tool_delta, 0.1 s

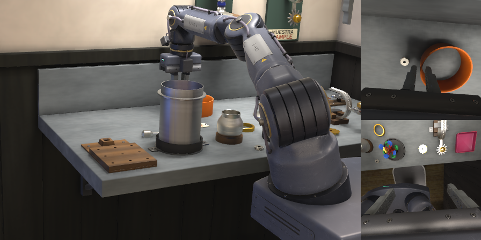R 465 171 1484, 0 100 0, 89 0 46, 110. L 20 442 1679, 0 100 0, 89 0 46, 18. Base. Camera 499, 2 29 96, 100 -6 0

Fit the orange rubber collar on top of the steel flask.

R500500500500500500500 L500501512500500500500 B500500500
